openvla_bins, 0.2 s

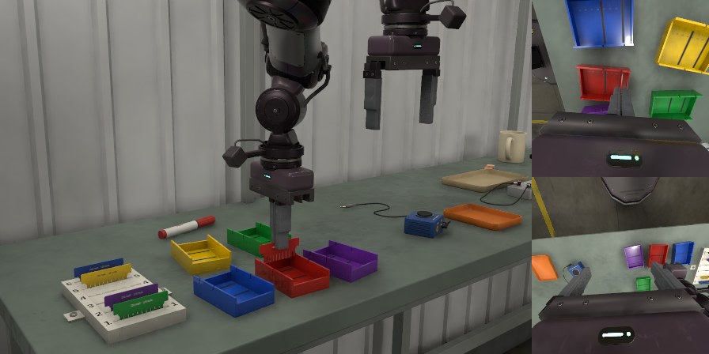R 204 -89 853, 0 98 22, -81 13 -58, 110. L 22 100 888, -1 98 22, -54 -19 82, 0. Camera 1198, 0 -98 -22

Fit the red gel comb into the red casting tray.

128 128 128 128 128 128 255 128 131 128 128 127 128 0
